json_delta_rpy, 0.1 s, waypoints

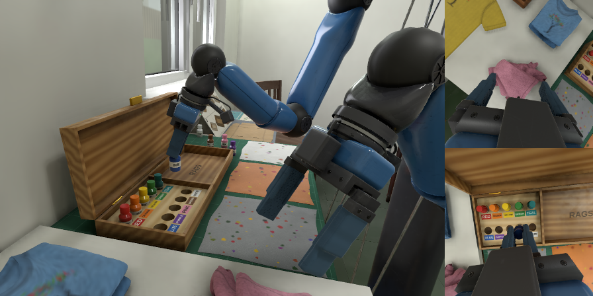R 570 -150 157, 31 -15 -94, -42 -91 1, 19. L 501 260 195, 52 0 -85, -1 -100 0, 94. Base. Camera 670 500 391, -30 -90 -33, -95 31 4

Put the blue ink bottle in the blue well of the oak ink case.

{"right": {"position": {"x": 30.8, "y": 71.5, "z": -1.4}, "rotation": {"roll": 0.3, "pitch": -0.1, "yaw": -0.6}, "grip": 0.14}, "left": {"position": {"x": 0.2, "y": -0.1, "z": 0.5}}, "base": {"forward": 0.2, "left": 0.0, "turn_left": 0.0}}
